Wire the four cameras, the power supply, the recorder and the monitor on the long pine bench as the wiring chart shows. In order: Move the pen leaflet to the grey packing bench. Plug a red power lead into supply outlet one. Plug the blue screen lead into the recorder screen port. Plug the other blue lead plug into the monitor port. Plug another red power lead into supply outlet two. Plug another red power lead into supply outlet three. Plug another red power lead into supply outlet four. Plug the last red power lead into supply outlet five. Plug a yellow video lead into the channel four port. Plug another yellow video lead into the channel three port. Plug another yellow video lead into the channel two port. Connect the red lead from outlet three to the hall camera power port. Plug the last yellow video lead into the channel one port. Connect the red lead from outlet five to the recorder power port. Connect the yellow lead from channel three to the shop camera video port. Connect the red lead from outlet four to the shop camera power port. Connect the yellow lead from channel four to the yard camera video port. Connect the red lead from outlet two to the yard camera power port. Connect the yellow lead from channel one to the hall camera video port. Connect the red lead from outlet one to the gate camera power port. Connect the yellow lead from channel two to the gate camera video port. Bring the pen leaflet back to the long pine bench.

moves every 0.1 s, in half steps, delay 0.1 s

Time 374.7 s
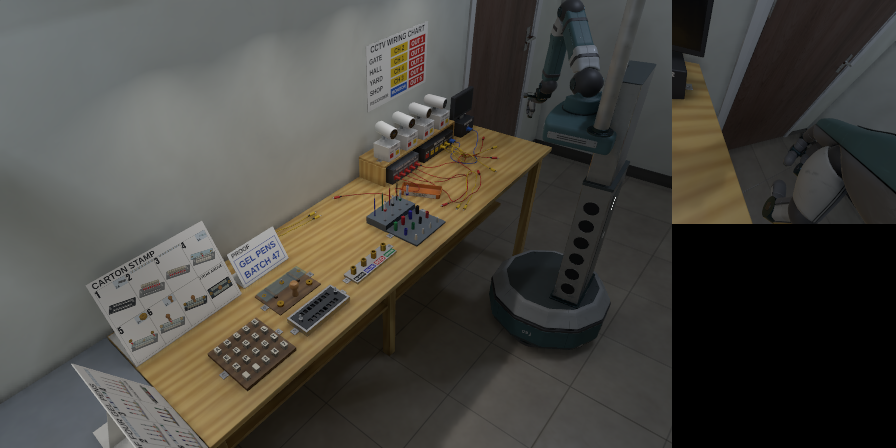C536 R715779841486599501512500599012t517528606i517566608m507544574e722641791

R497500501 B500500573
B500500576
B500500579
B500500581
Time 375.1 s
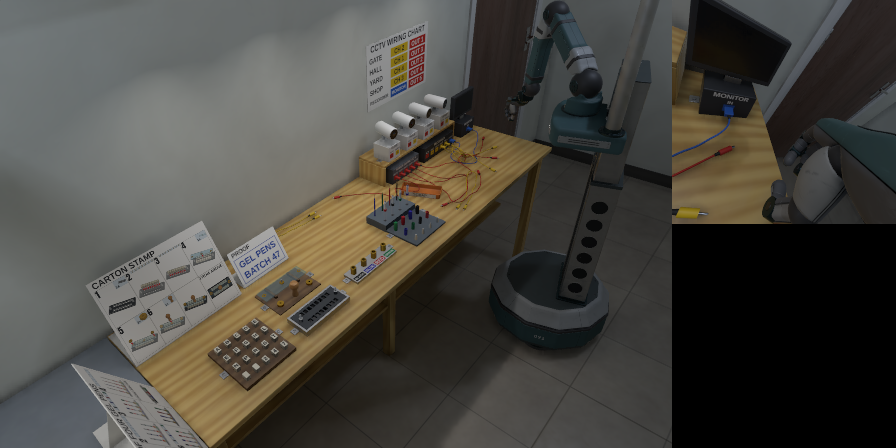C536 R691779833486599498493501600012t517528606i517566608m507544574e709641786

B500500582
B500500584
B500500585
B500500585
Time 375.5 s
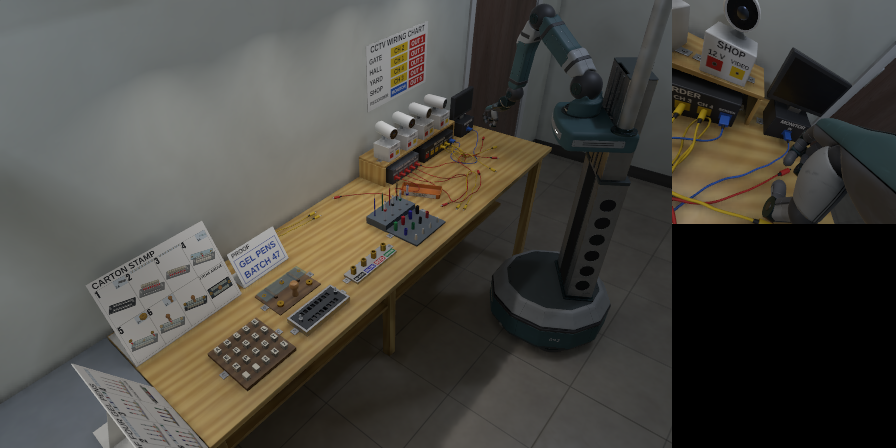C536 R663779817487599495468501595012t517528606i517566608m507544574e692641776

B500500585
B500500584
B500500583
B500500581
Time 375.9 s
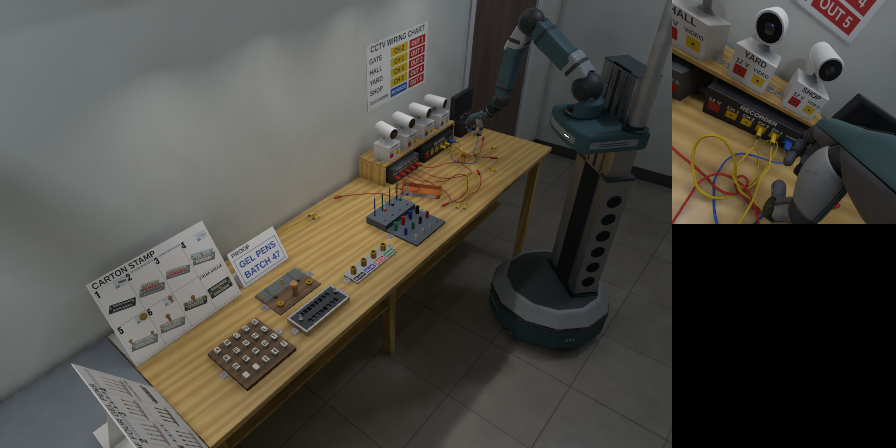C536 R639779794489599492445501584012t517528606i517566608m507544574e678641762

B500500579
B500500577
B500500573
B500500570
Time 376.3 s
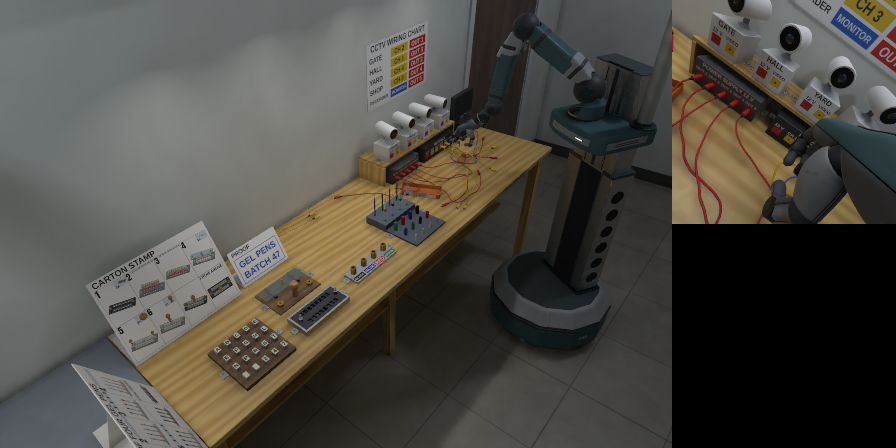C536 R623779768491599489427501568012t517528606i517566608m507544574e668641746

B500500566
B500500562
B500500557
B500500552
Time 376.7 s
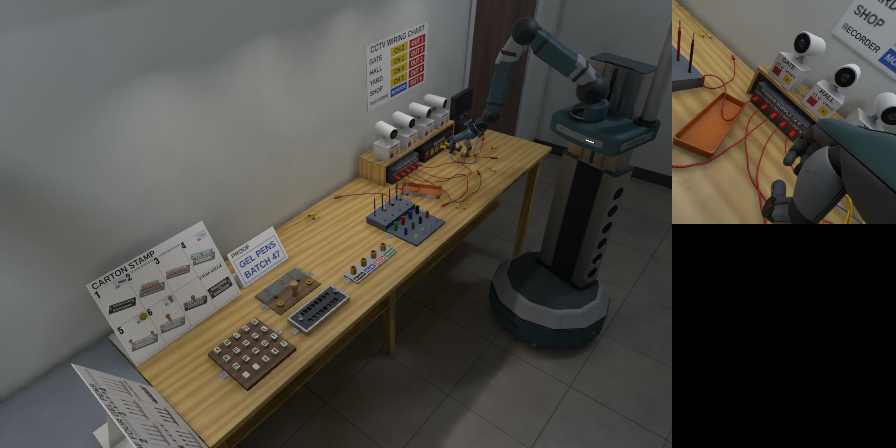C536 R615779743493599488414500552012t517528606i517566608m507544574e663641731

R502500500 B500500546
B500500541
R500500502 B500500535
B500500529
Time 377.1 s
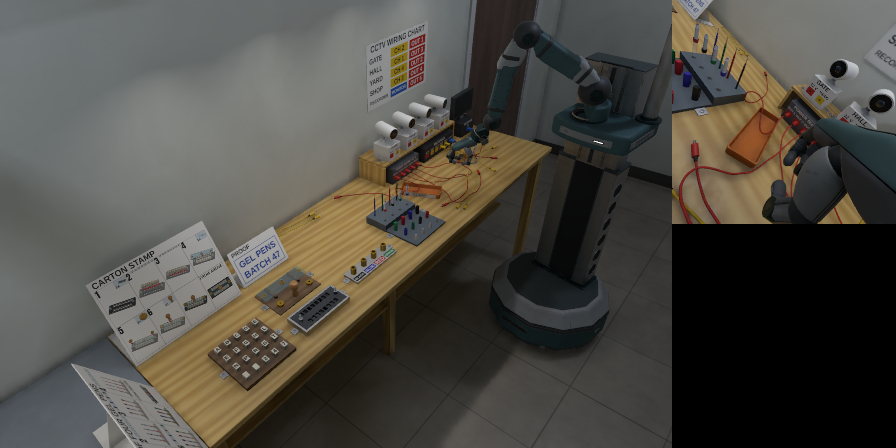C536 R612779725495599487408500539012t517528606i517566608m507544574e662641719

B500500523
B500500517
B500500510
B500500504
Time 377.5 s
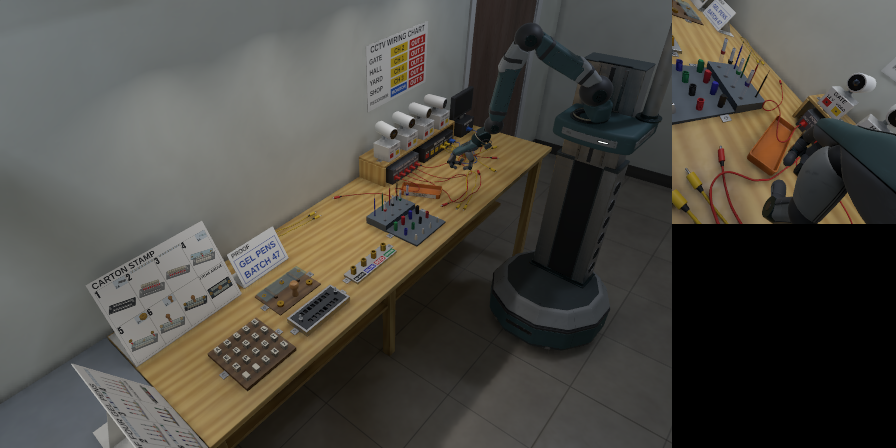C536 R612779715496599487405500532012t517528606i517566608m507544574e662641714

R500498502500500500500 B503500501
B509500500
B517500499
R499502498 B524500500
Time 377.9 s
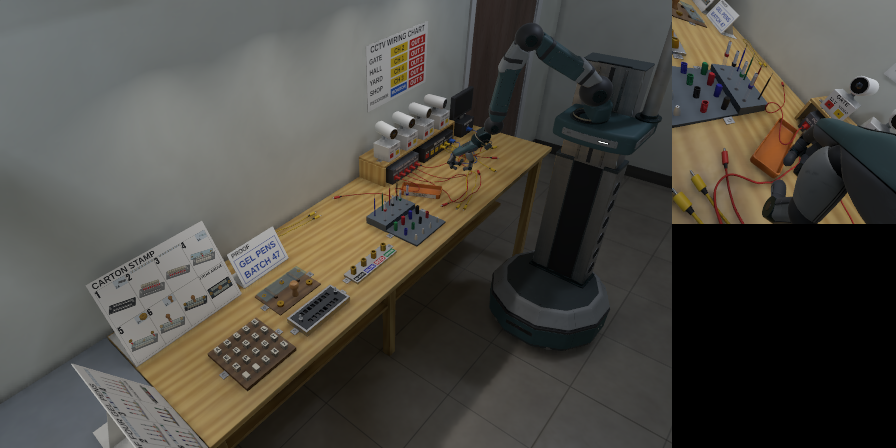C536 R611778714496599487405500531012t517528606i517566608m507544574e661641712

B530500500
B536500500
B542500500
B547500500
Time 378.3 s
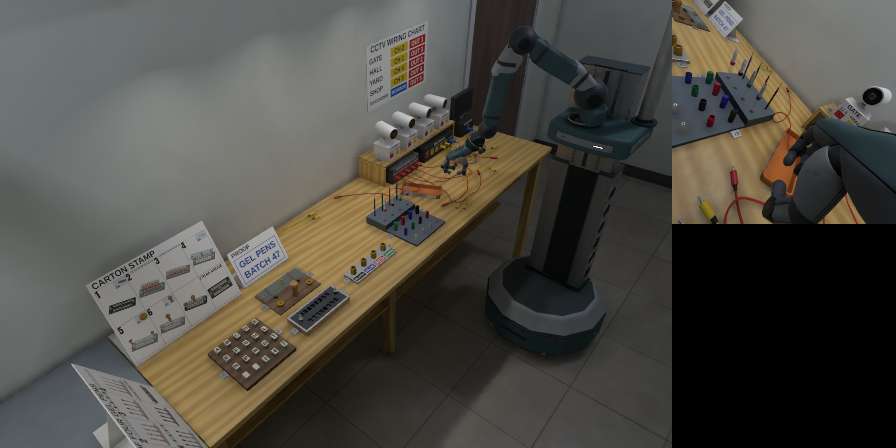C536 R602779705496599487405500531012t517528606i517566608m507544574e652641703

B552500500
B557500501
B561500501
B565500501
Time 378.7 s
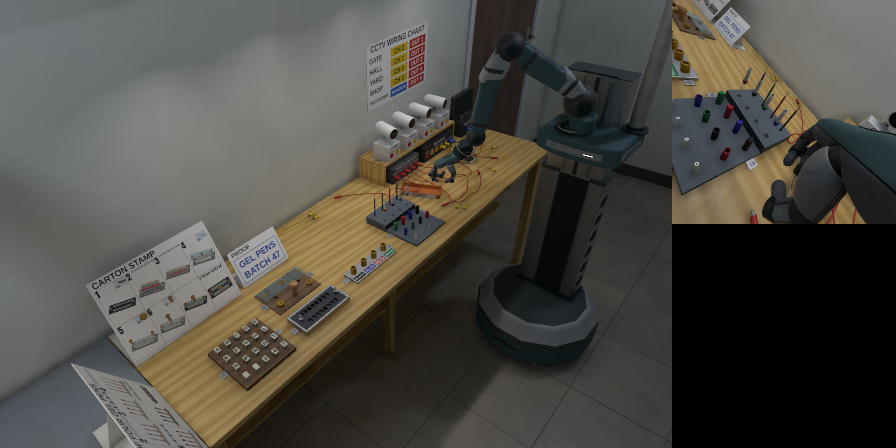C536 R586779689496599487405500531012t517528606i517566608m507544574e636641687

B568500500
B569500500
B571500501
B572500501
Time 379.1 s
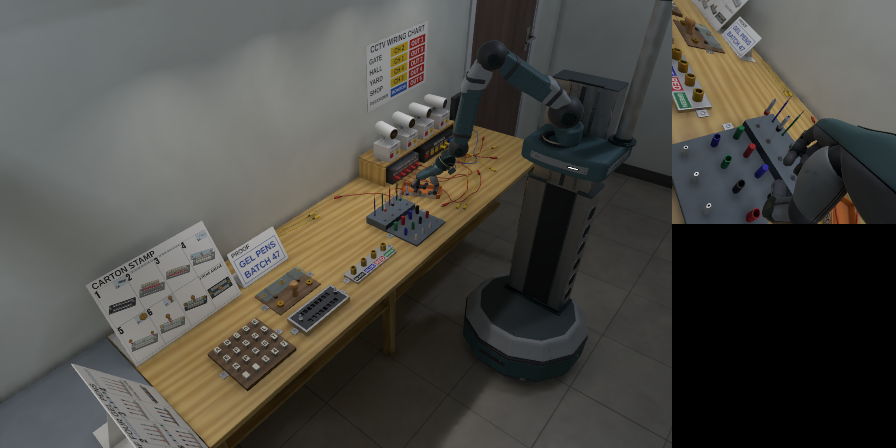C536 R562779665496599487405500531012t517528606i517566608m507544574e609641661

B573500501
B573500501
B572500501
B569500500
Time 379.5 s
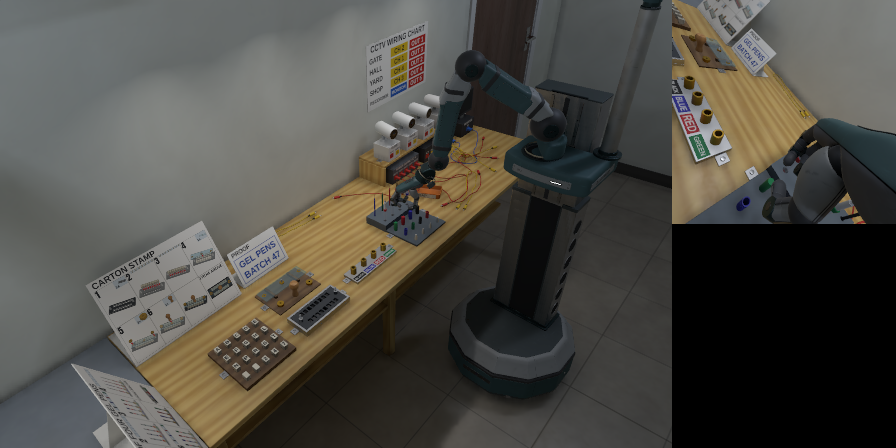C536 R542779645496599487405500531012t517528606i517566608m507544574e592641644

B567500500
B565500501
B561500501
B557500501
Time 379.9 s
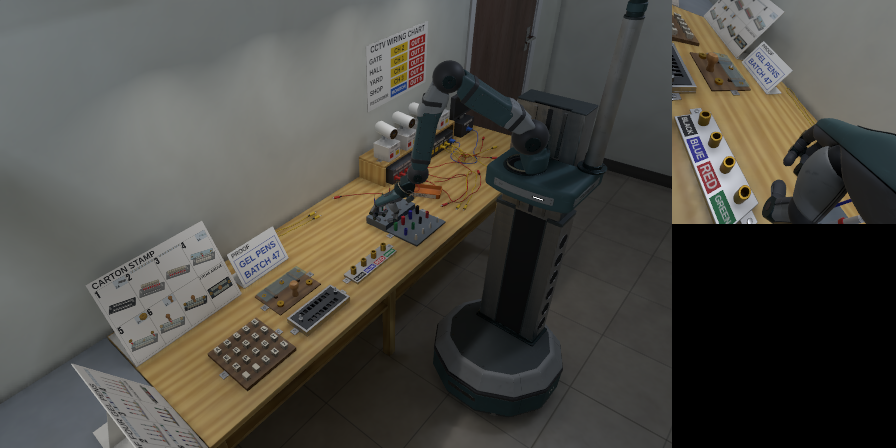C536 R521779624496599487405500531012t517528606i517566608m507544574e571641623

B552500500
B547500500
B542500500
B536500501
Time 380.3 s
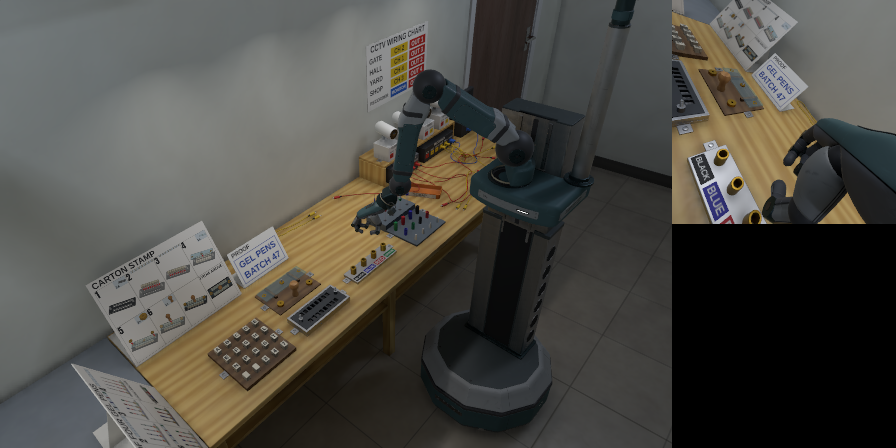C536 R505779608496599487405500531012t517528606i517566608m507544574e555641607

B530500500
B523500500
B516500500
B510500500
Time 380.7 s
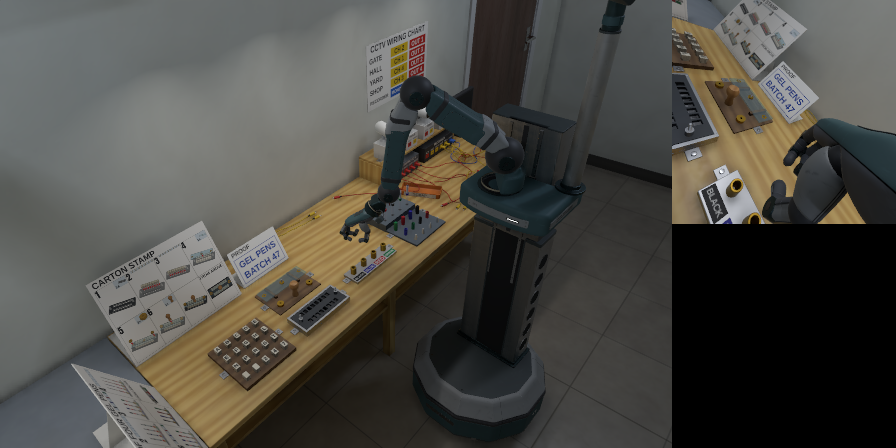C536 R495779598496599487405500530012t517528606i517566608m507544574e545641597

hold
hold
hold
hold
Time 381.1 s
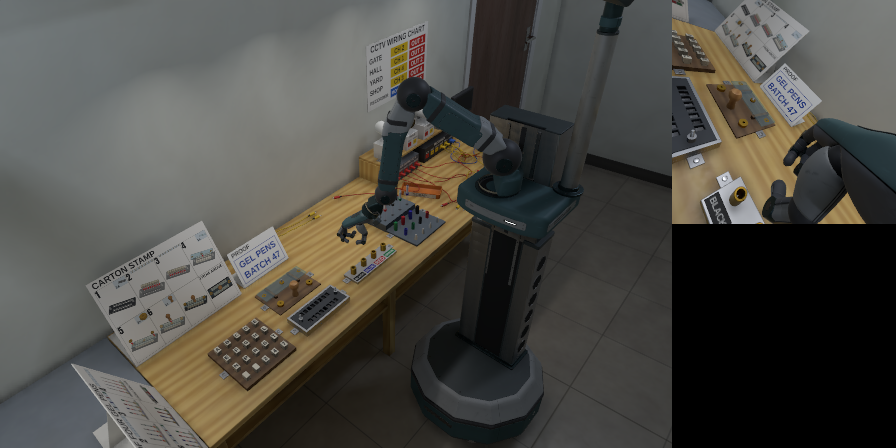C536 R493779596496599487405500530012t517528606i517566608m507544574e544641595

hold
R494502517500504500500
R484506539500508500500
R469512571500514500500
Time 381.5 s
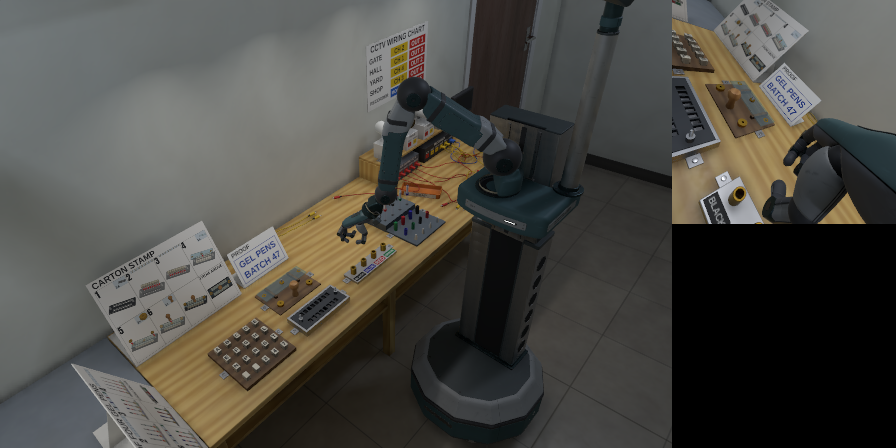C536 R492779599496599487405500532012t517528606i517566608m507544574e543642598

R461516595500520500500
R455516610500522500500
R453518618500520500500
R453518620502520500500
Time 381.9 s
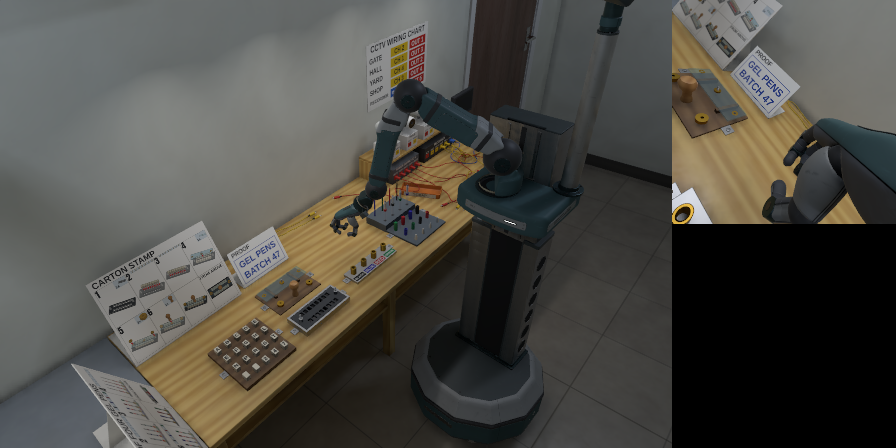C536 R484782616495599487410501544012t517528606i517566608m507544574e542647606

R452518622502518500500
R454518622502518500500
R454520622501518502500
R452520622501516502500
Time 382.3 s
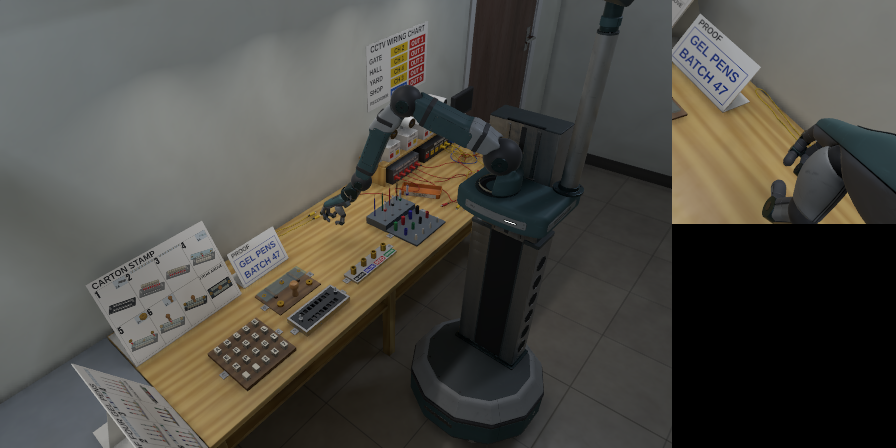C536 R473786641493599488417501556012t517528606i517566608m507544574e541656618

R452518622502514500500
R452518622502514500500
R453518620502514500500
R457516611501512502500
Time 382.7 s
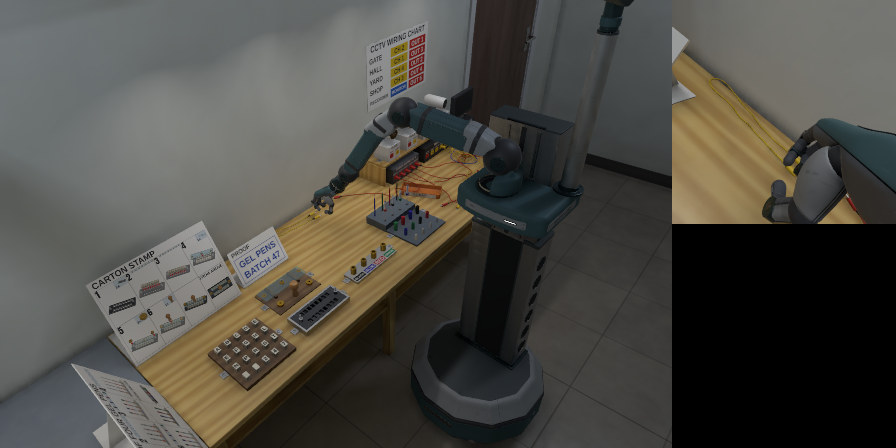C536 R461791670492599489425501566012t517528606i517566608m507544574e540676630

R463514594501508502500
R475510566502506500500
R486506540
R495502519501502502500
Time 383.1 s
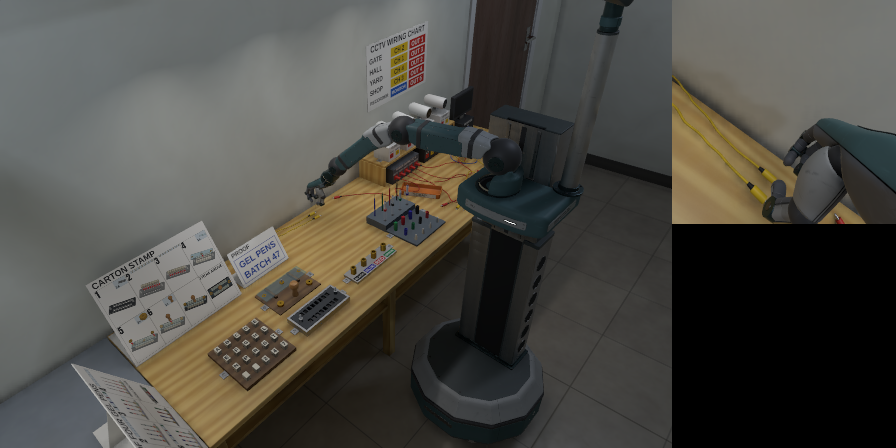C536 R454794686492599489428501570012t517528606i517566608m507544574e541690634

R498500508
hold
R500500500
R502502500
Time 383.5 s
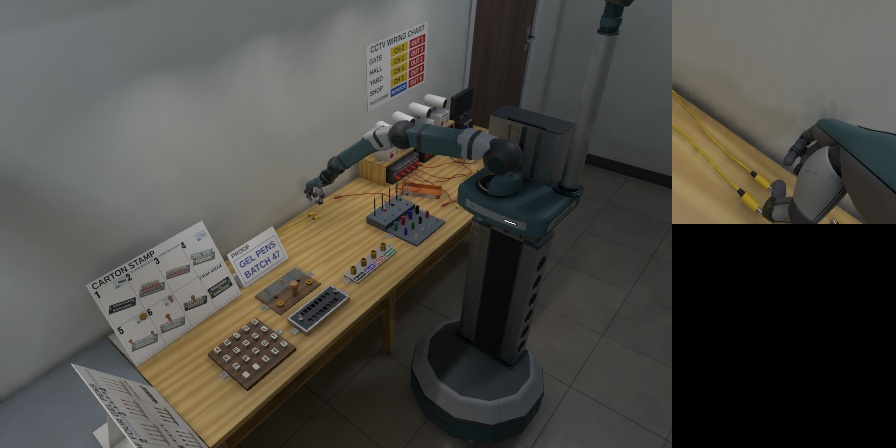C536 R453794689491599490429500571012t517528606i517566608m507544574e541693635

R510512501
R520528503500502500500
R530554506500504500500
R535574507500504500500
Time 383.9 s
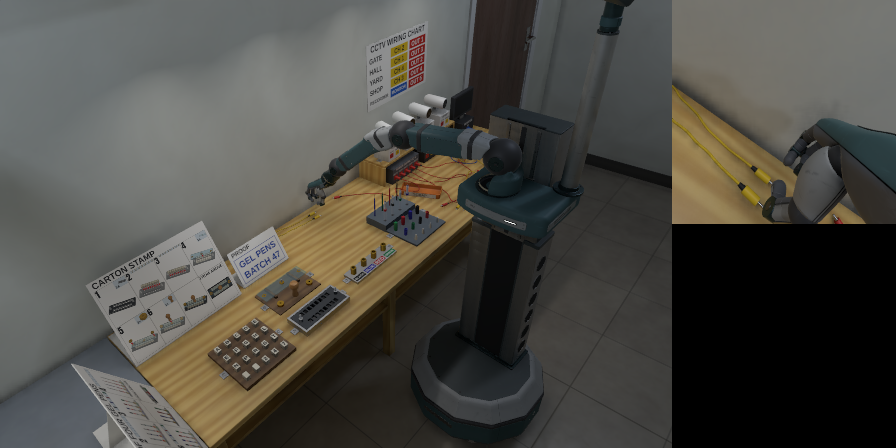C536 R455797689490599490430500571012t517528606i517566608m507544574e542694636

R526568505
R514550503
R506530501
R500516498
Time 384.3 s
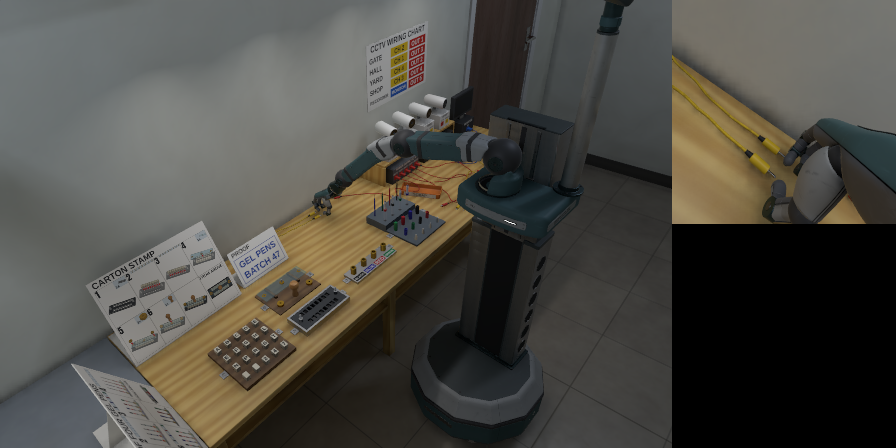C536 R460811690491599490431500572012t517528606i517566608m507544574e543703637

R486506490500498500500
R473504478500496500500
R467502475500494500500
R471500476500494500500
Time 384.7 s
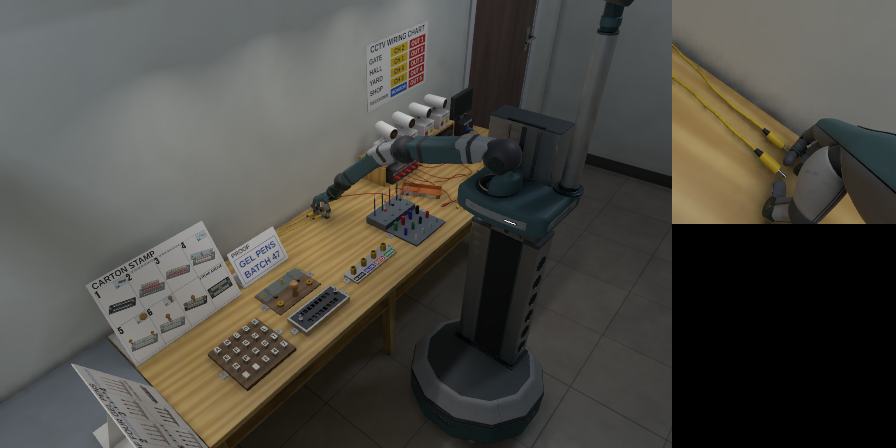C536 R457813688491599490430500571012t517528606i517566608m507544574e543708635

R481500485
R493502494
hold
hold
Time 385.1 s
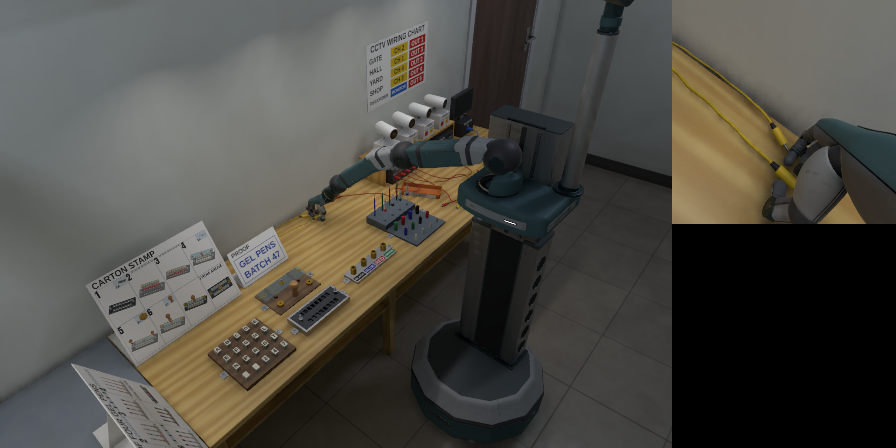C536 R453813685491599490428500569012t517528606i517566608m507544574e542712633

Ri500499500
Rt501503500i501496500
Rt501504500i501495500
Rt501504500i501495500
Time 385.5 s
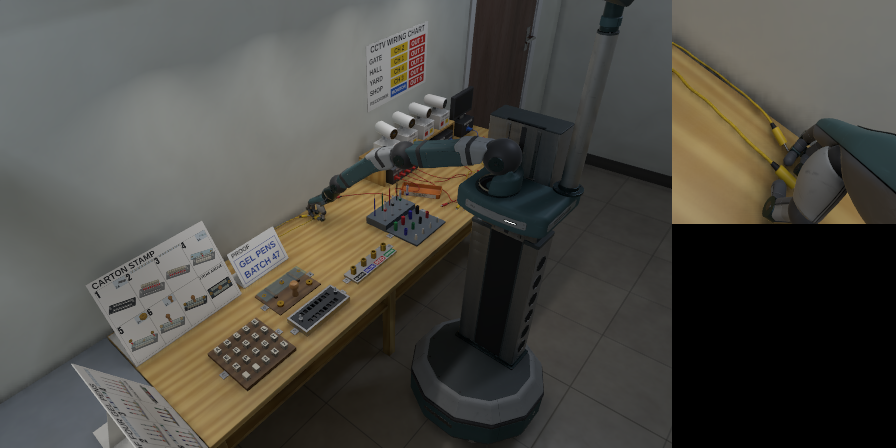C536 R453813685491599490428500569011t517528606i518565608m507544574e542711633

Rt500503500i500495500
Rt500502500i500495500
Rt499502500i500495500
Rt500503500i501495500
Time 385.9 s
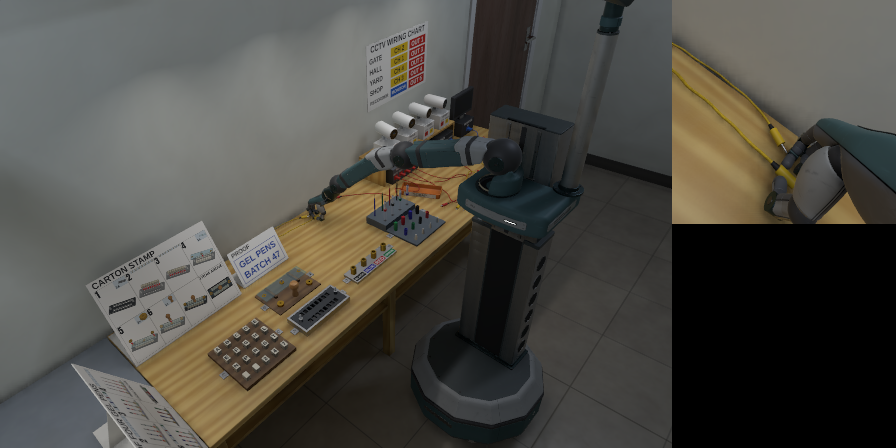C536 R453813685491599490428500569004t518532606i518559608m507544574e542711633

R500502500t500499499i500499499
Rt500502498i500498498m500500499
Rt501504497i501496497m500500497
hold
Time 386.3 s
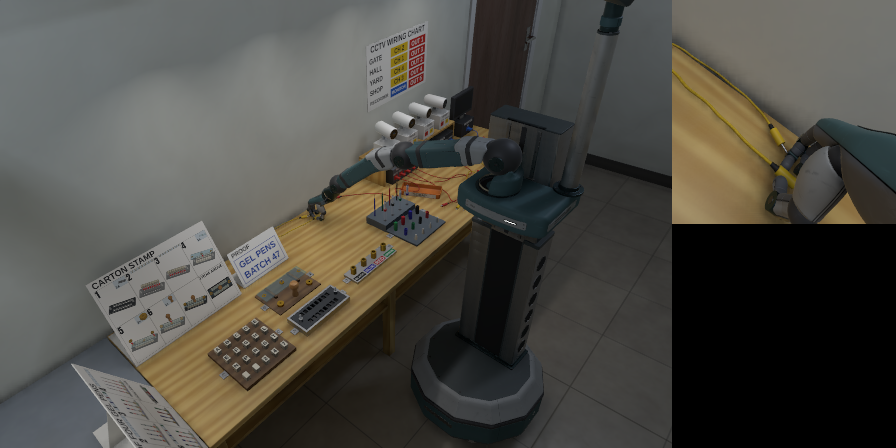C536 R453813685491599490428500569003t518532606i519557607m507544574e542712633

Rt501505498i501495498m500500497
Rt500504499m500500497
Ri501494498m500500497
Rm500500497
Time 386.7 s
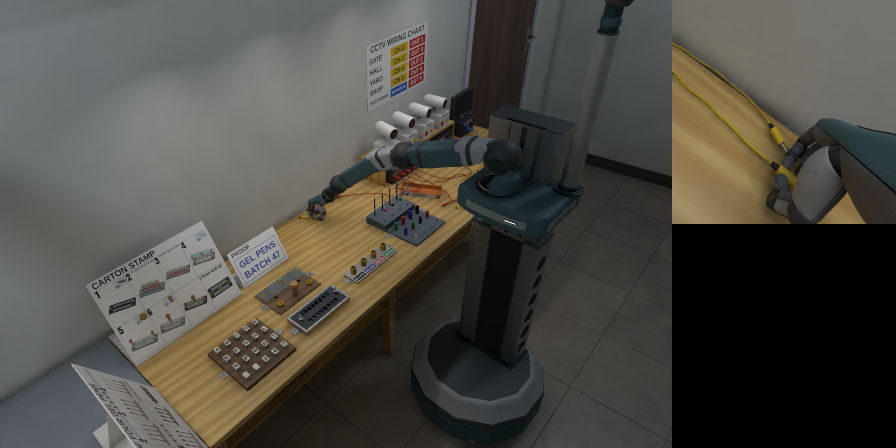C536 R453813685491599490428500569001t518534606i519557607m507544569e542712633

hold
Rm500500497
hold
Rt501509496i501491495m500500497
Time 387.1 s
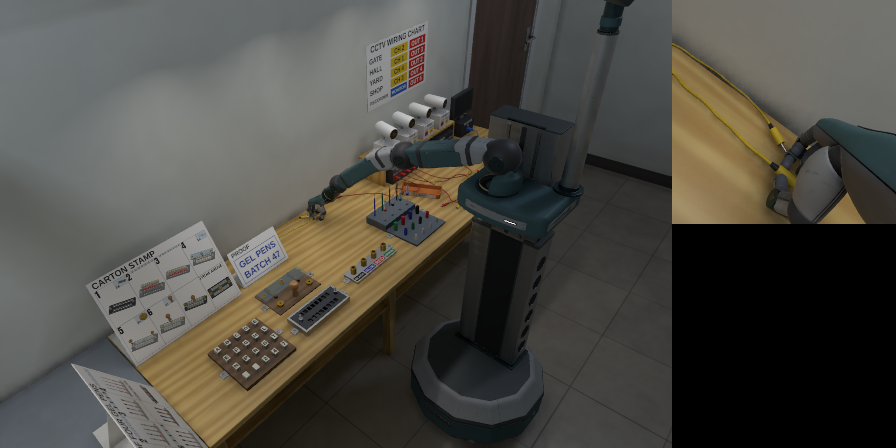C536 R453813685491599490428500569001t518534606i519556608m507544567e542712633

Rt502514493i503486492m500501498
R500490500t502514492
R504472499t502515492i503486492m500501499
R515444504
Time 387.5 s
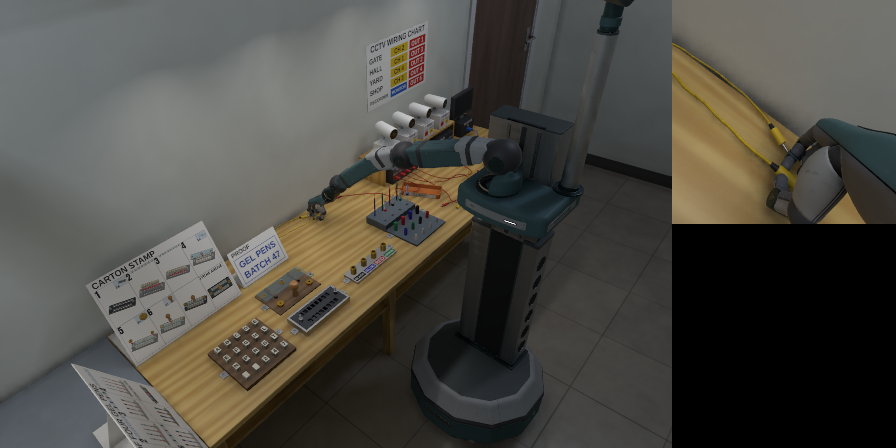C536 R453813685491599490428501569000t518535606i519555607m507545564e542711633

R532420510502502499500
R553412518i503486491
R572418527503504497500
R586430535503506495500
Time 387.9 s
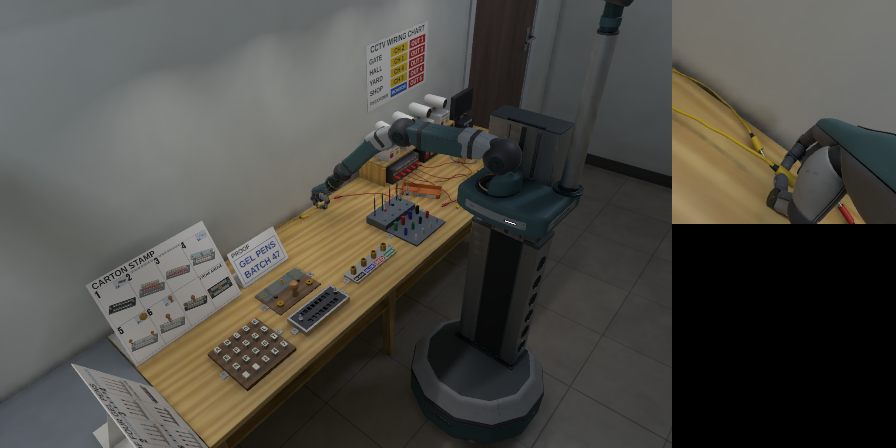C536 R460798687491599492429499570000t518535606i519555608m507545563e542687636

R593442539504504493500
R599454542506502491500
R604464543507502489500
R606472546507500487500
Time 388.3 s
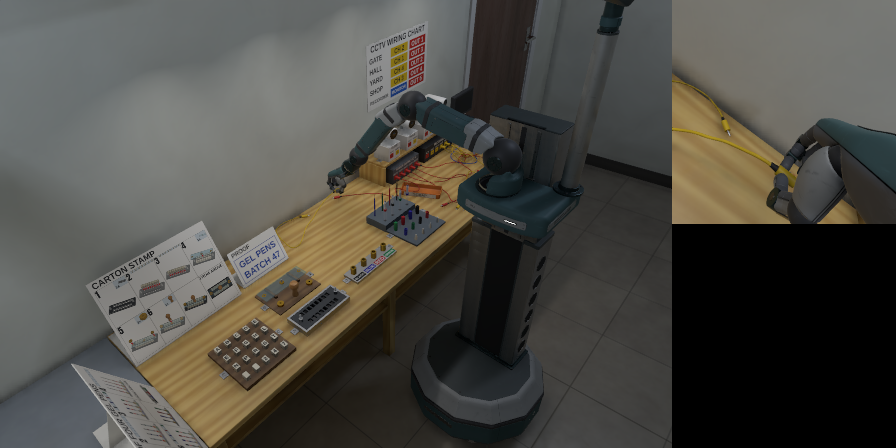C536 R482784696495600497431499572000t518535606i519555608m507545563e552664641

R606480546508498486500
R608488546508496486500
R607494548508496484500
R607498550506496483500
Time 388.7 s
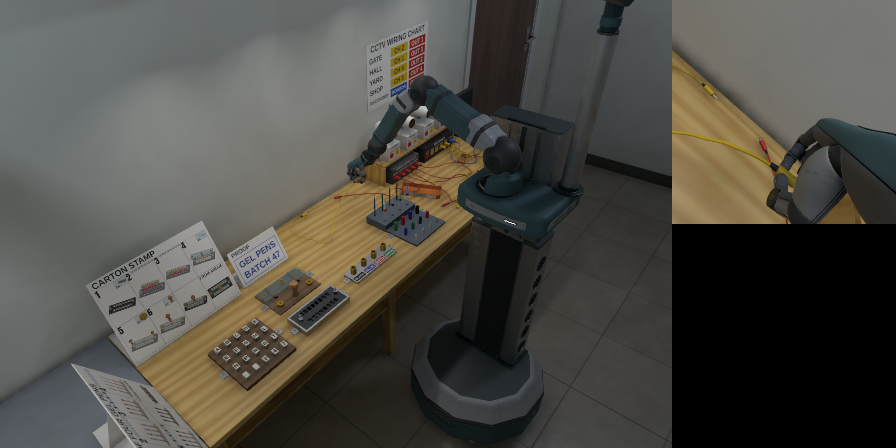C536 R502780705503600502430501571000t518535606i519555608m507545563e560658645

R605502550506496483500
R598506546506496485500
R588506541504496485500
R568506532503496488500
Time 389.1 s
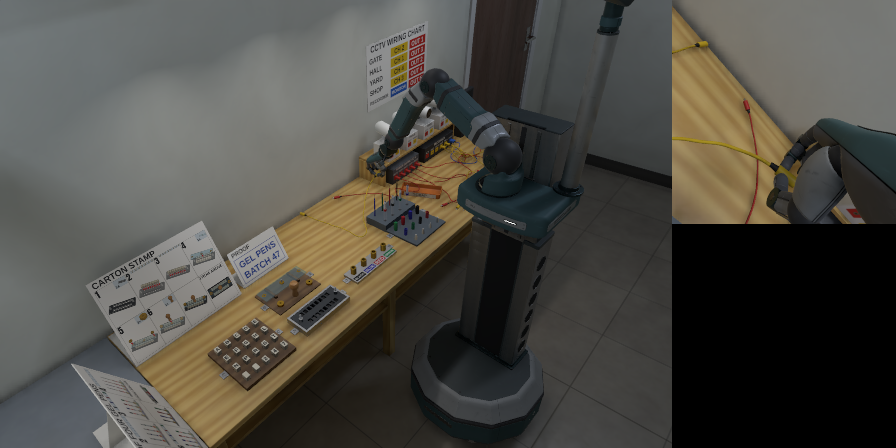C536 R527781716516598508428506569000t518535606i519555608m507545563e571655652

R544504522502498492500
R526504511
R511502505500500498500
hold
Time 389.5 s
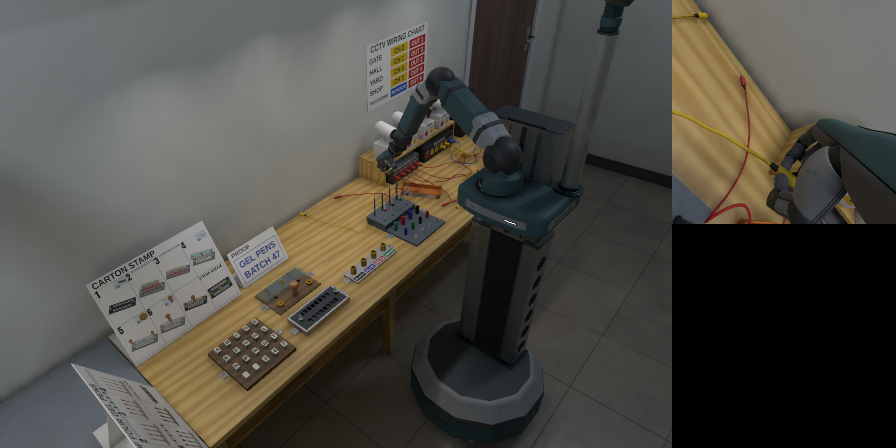C536 R535781720520597509427509568000t518535606i519555608m507545563e573655654

hold
hold
B498500500
B491500500
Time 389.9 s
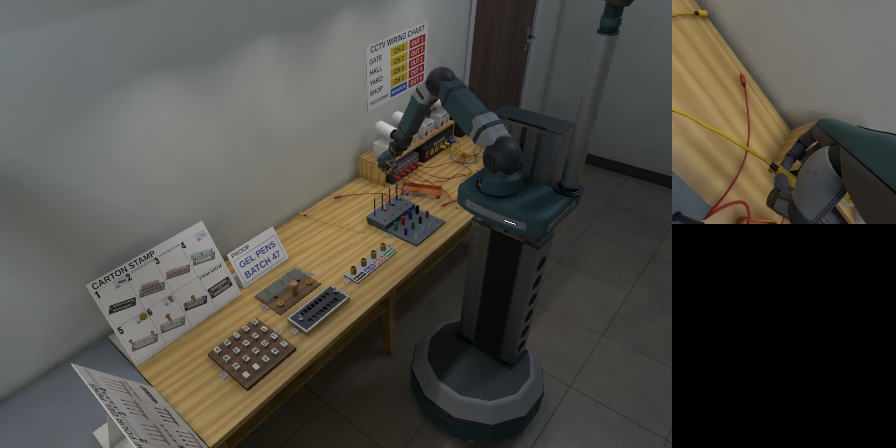C536 R535781721521597510427509568000t518535606i519555608m507545563e574656654

B481500500
B471500500
B462500500
B454500501
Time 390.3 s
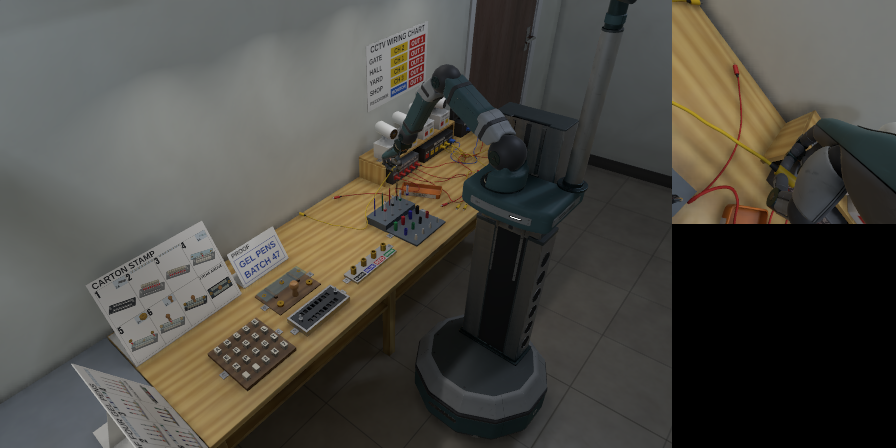C536 R542781727521597510427509568000t518535606i519555608m507545563e579656659

B448500501
B442500501
B437500501
B434500501
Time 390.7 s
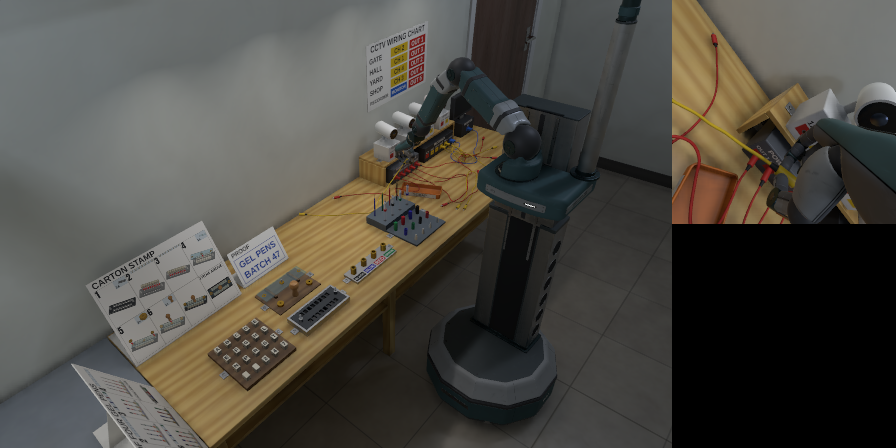C536 R561781746521597510427509568000t518535606i519555608m507545563e599656680

B432500500
B431500500
B431500501
B434500501
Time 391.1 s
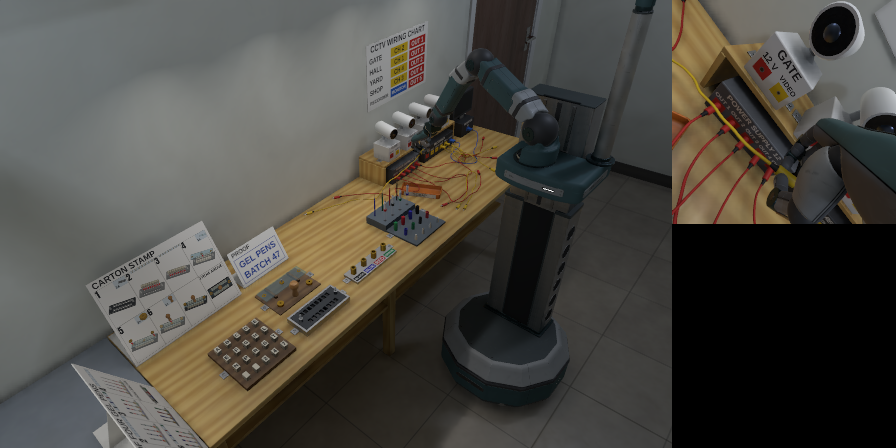C536 R582782767520597510427509568000t518535606i519555608m507545563e620656701

B438500501
B443500500
B448500500
B455500500
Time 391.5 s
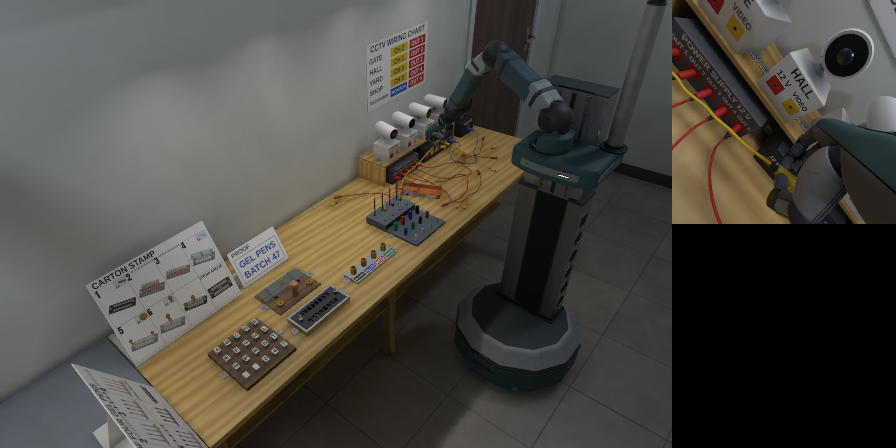C536 R598782783520597510427509568000t518535606i519555608m507545563e634656715

B463500501
B472500501
B482500500
B491500500
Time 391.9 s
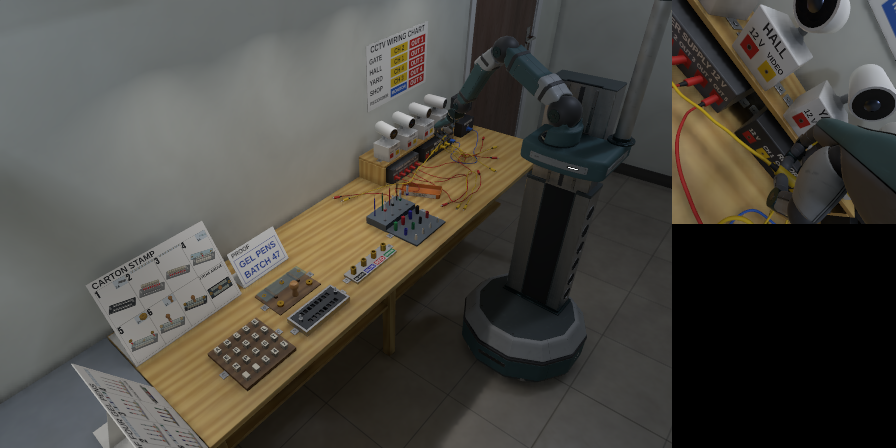C536 R608782794520597510427509567000t518535606i519555608m507545563e646656727

hold
hold
hold
hold
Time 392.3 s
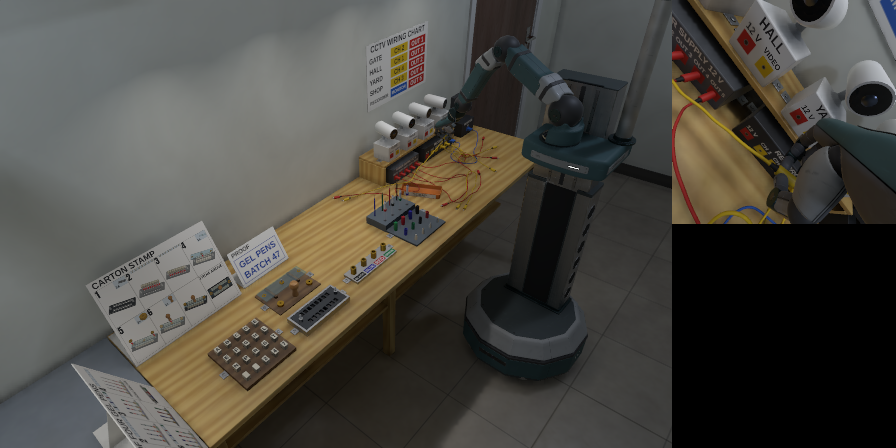C536 R609781795520597510427509567000t518535606i519555608m507545563e648656728

R504502499502492494500
R511506497504480486500
R520512495508466477500
R526516495510454470500
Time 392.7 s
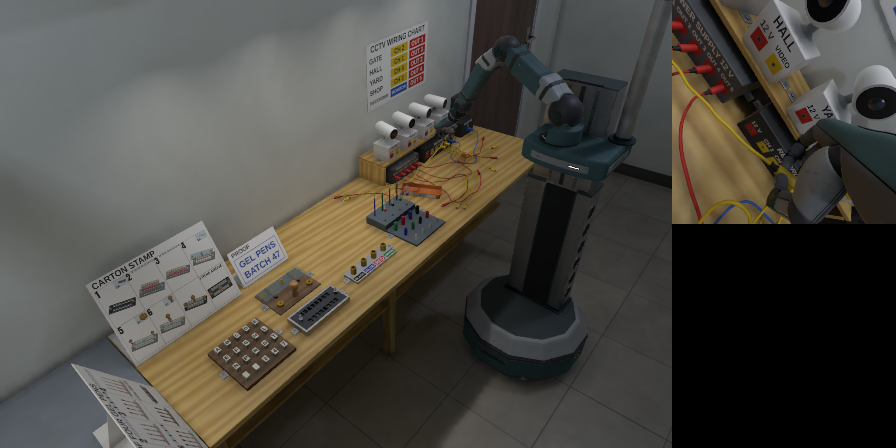C536 R611782795526596514421513560000t518535606i519555608m507545563e648656728

R531518494511446466500
R531520494511442466500
R528522497511440466500
R525524498509440465500
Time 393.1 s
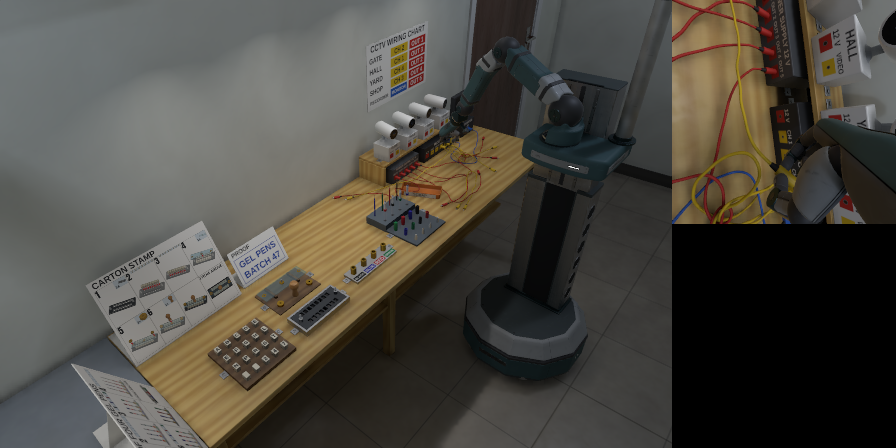C536 R618786794538585536408531525000t518535606i519555608m507545563e648657729

R521526499509440465500
R516528500509438467500
R510530503508438469500
R502536507508438469500
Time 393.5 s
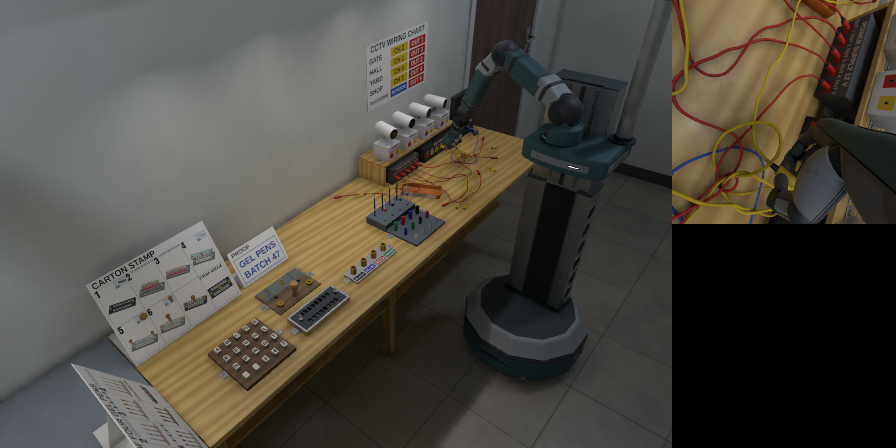C536 R621792795536572559416553487000t518535606i519555608m507545563e648661731

R492540514508440471500
R482544522509442475500
R472544528507454481500
R465540532504466486500
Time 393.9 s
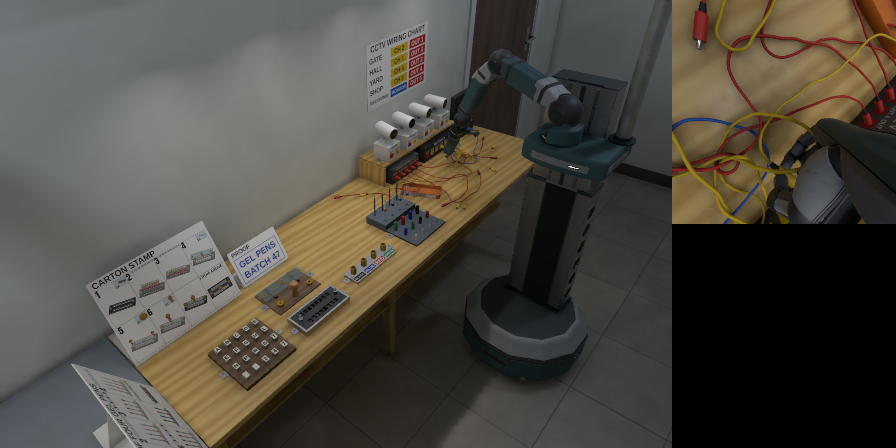C536 R618801799519562576441569458000t518535606i519555608m507545563e645670733

R469530529502480492500
R478518519501492496500
R489508510
R495500503502498501500
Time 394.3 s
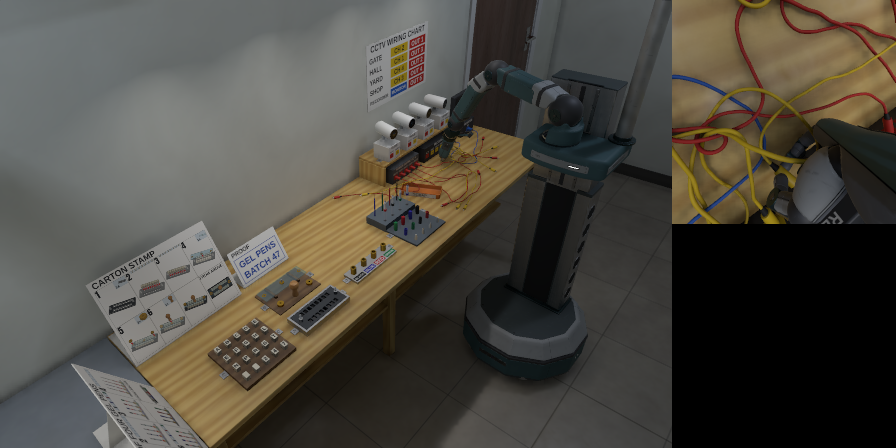C536 R612806805512561579450572452000t518535606i519555608m507545563e643680734

hold
R499500498500500500500
hold
R500500500
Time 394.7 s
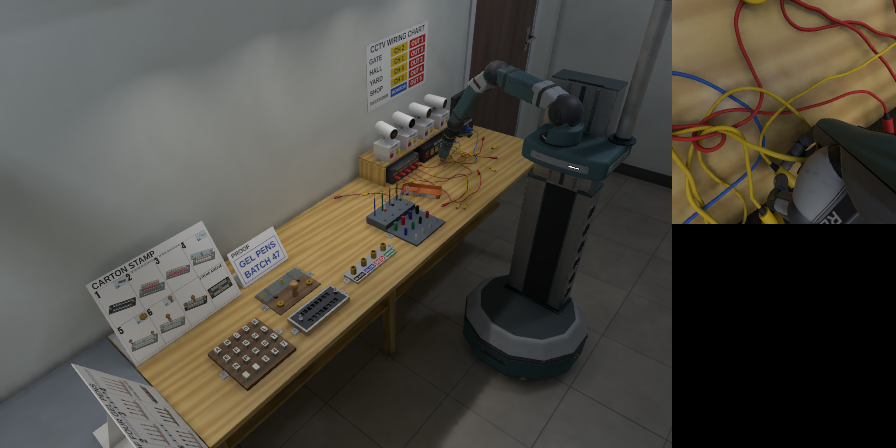C536 R612806805512560579451573452000t518535606i519555608m507545563e643681734

Rt503514493i503485490
hold
hold
hold
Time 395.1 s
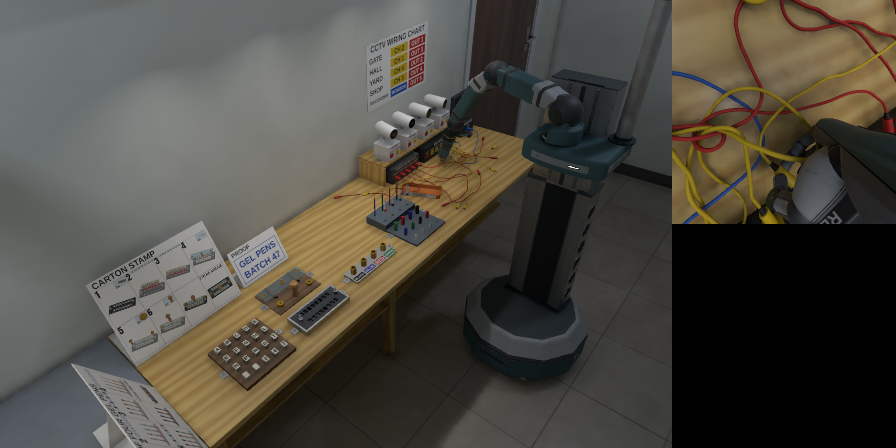C536 R612806805512560579451573452000t519535606i519555607m507545563e643681734

hold
hold
hold
hold
R497502505489502495500
